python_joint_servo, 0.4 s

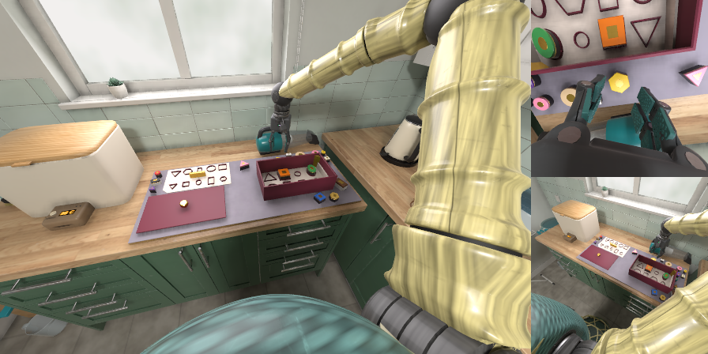R joints 139 31 19 95 -44 -57 56, 784 -342 124, 0 0 -100, 55 84 0, 55. Torso joints 638. Base. Head -20 42. Camera 129 -30 582, 69 -26 -67, -35 -94 0
arm.servo_j([2.430, 0.548, 0.339, 1.662, -0.776, -0.999, 0.982])
arm.gripper.move(0.055)
torso.move(0.638)
base.move(0.000, 0.000, 0.000)
head.move(-0.354, 0.736)

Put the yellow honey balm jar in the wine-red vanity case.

arm.servo_j([2.425, 0.546, 0.338, 1.663, -0.776, -0.993, 0.983])
